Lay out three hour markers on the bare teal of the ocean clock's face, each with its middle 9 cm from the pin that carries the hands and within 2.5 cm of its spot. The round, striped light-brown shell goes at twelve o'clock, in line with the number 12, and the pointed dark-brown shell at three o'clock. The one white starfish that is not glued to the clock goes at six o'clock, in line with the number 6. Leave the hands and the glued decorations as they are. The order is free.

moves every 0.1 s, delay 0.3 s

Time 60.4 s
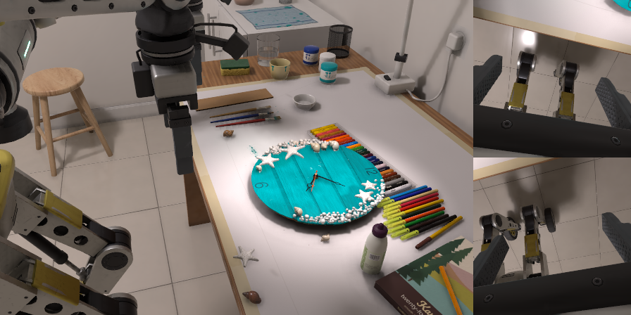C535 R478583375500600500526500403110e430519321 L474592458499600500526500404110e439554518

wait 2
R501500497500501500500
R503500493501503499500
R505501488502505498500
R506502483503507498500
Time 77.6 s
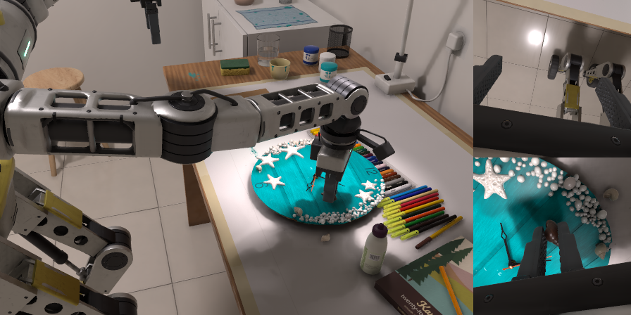C535 R544640412500600500459500409015e480578379 L445592517500600500526500404110e387561553

L500500500
R500500500
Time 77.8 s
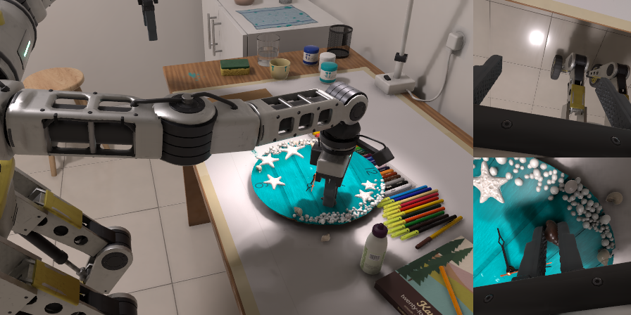C535 R544642412500600500459500409023e480579380 L443592521500600500526500404110e383562553

hold
hold
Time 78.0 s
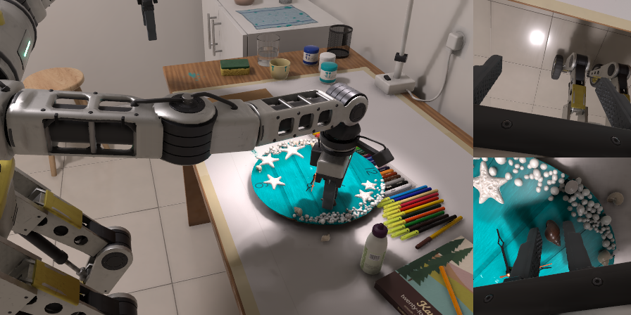C535 R544643412500600500459500409026e480579380 L442592522500600500526500404110e382562553

R500488500
R499477502500499500503
R491473512499498498500
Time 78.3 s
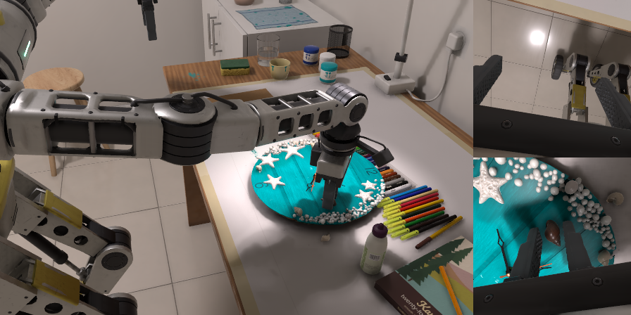C535 R544643412500600500459500409026e480579380 L442592522500600500526500404110e382562553

R482478523498496495503
R473488532498494494500
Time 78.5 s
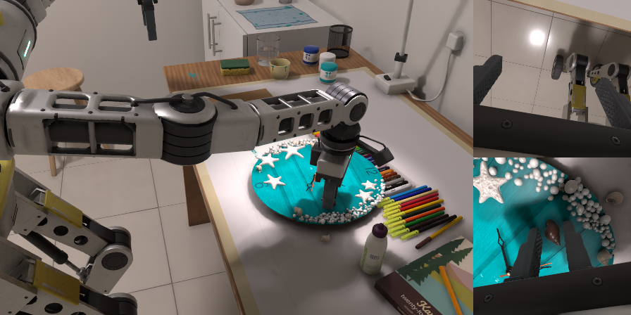C535 R544641412500600500459500409026e480578379 L442593522499600500526500404110e382562553

R469495538498494493503
R468499541498494492500
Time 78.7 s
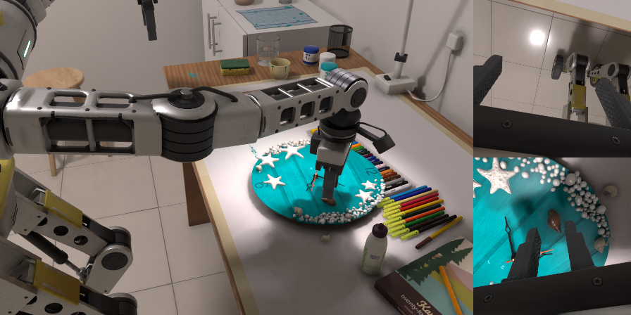C535 R543635414501600499461500408029e481576377 L442592522499600500526500404110e382562553

R468500541497493492504
R467500541498493492500
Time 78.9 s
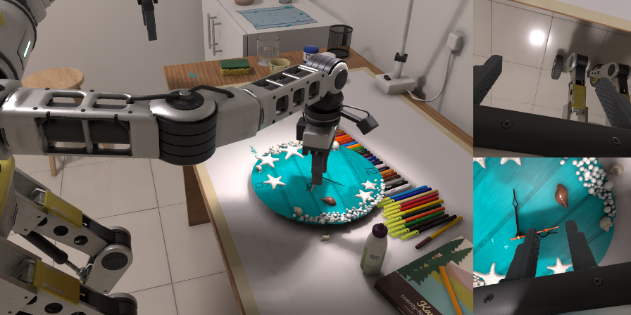C535 R537632421506600498465500406032e481574373 L442592522499600500526500404110e382562553

R467500540498493492503
R467500540498493492500
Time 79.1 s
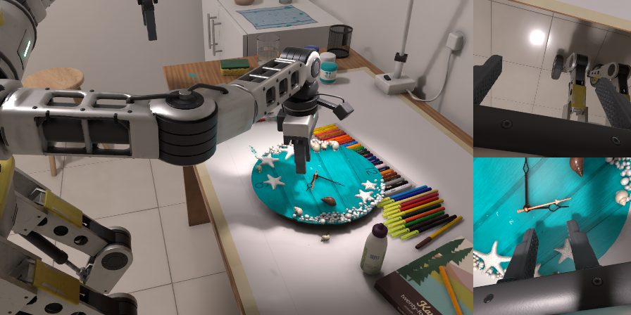C535 R530632429513599496469500405035e481574374 L442592522499600500526500404110e382562553

R467501541498493492500
R468501541499493492500
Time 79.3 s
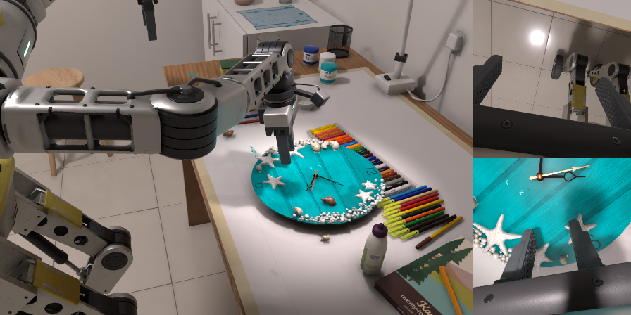C535 R523632438519598495474500403039e481574377 L442592522499600500526500404110e383562553

R468501540499493492504
R467502541499493492500
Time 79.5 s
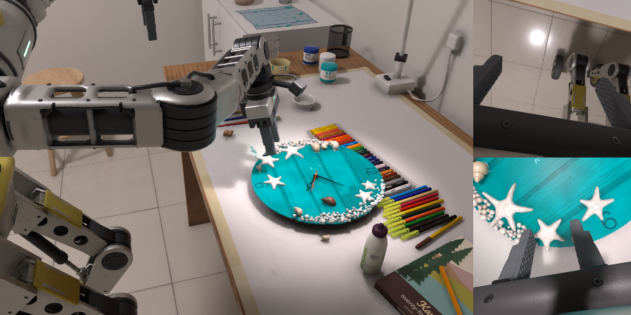C535 R516632447525597495479500402042e480574382 L442592522499600500526500404110e382562553

R467503541499494492500
R468504541500494492500
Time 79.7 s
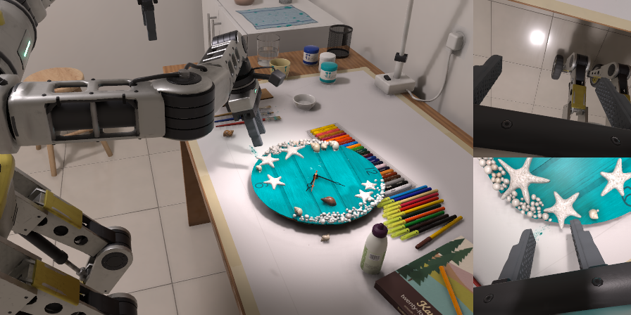C535 R509632456531595495484500401042e479574388 L442592522499600500526500404110e383562553

R469505539500493492500
R474504532500494493500
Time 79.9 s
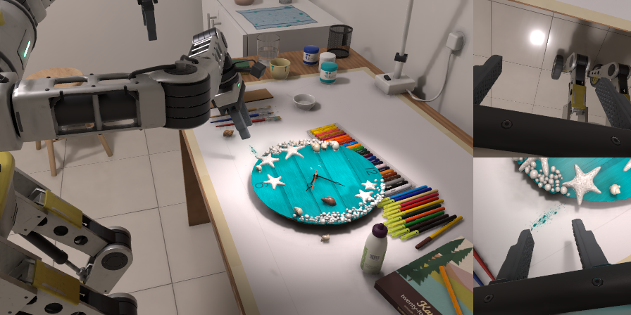C535 R502632465537593496489500401046e477573396 L442592522499600500526500404110e382562553

R482503523500496495500
R491501511
